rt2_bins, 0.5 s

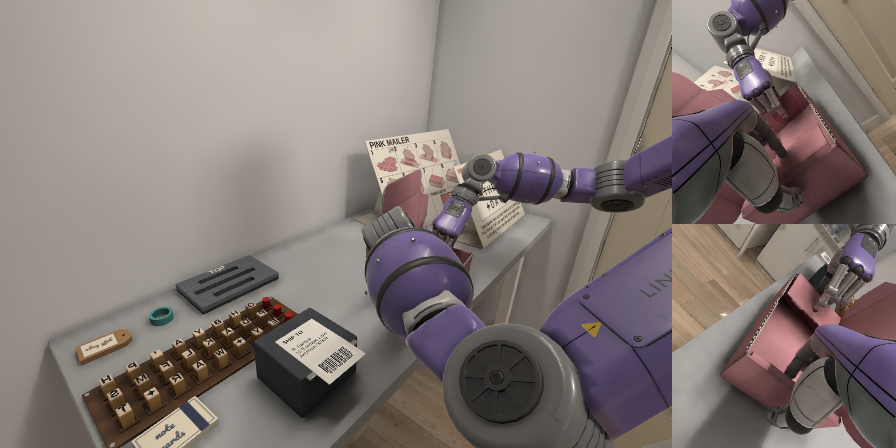R 501 -129 40, 19 -2 -98, -8 100 -3, 15, tips 15 25 124, 15 67 125, 7 43 69, -10 41 63. L 475 63 65, 21 -22 -95, -11 96 -25, 25, tips 15 -19 124, 15 -74 125, 6 -44 75, -10 -40 66. Base. Camera 177 614 449, 62 -68 -39, -73 -68 1

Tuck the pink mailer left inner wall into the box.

0 128 128 128 128 128 128 217 128 128 128 128 128 128 128 128 128 128 128 128 129 127 122 168 134 136 192 129 128 129 128 128 128 128 128 128 128 128 128 128 128 128
